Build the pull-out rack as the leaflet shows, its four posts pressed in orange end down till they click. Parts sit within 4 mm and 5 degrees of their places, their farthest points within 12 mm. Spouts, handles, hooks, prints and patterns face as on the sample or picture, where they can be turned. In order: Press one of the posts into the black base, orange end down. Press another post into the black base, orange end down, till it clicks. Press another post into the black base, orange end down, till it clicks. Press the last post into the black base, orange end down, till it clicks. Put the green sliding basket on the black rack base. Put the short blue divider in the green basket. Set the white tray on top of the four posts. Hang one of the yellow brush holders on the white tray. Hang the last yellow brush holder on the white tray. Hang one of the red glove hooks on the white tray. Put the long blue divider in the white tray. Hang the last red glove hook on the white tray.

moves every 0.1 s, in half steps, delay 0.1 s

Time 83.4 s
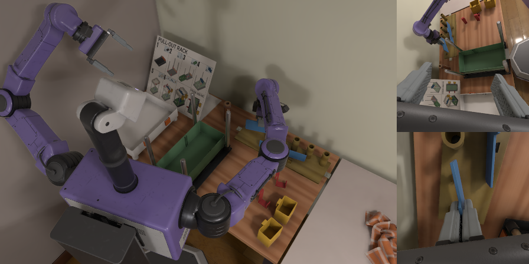C550 R557772480500600500469500405008e550712396 L430662459569571487435554446094e338678433

hold
hold
R494492489
R490482473500502500500
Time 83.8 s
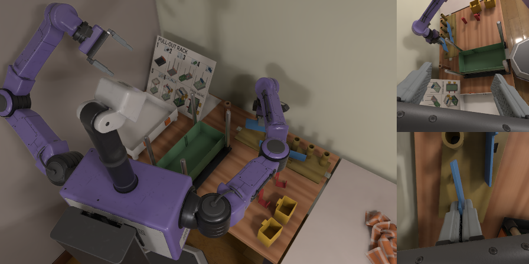C550 R557771480500600500469500405008e550712396 L430662459569571487435554446094e338678433

R478464444500504500500e553488443
R468450419
R457440402498506501500
R453436396498506501500
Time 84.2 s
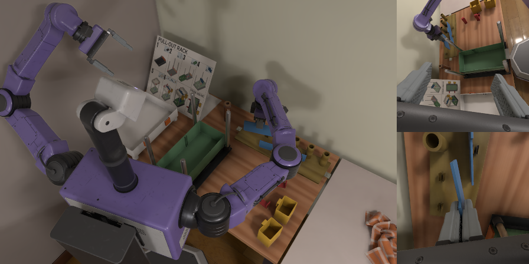C550 R553765470501600501467501406008e558710388 L430662459569571487435554446094e337678433

R443440400498508501500e542470426
R438446409498508501500e533476433
R427454422497508502500
R421460434497508502500
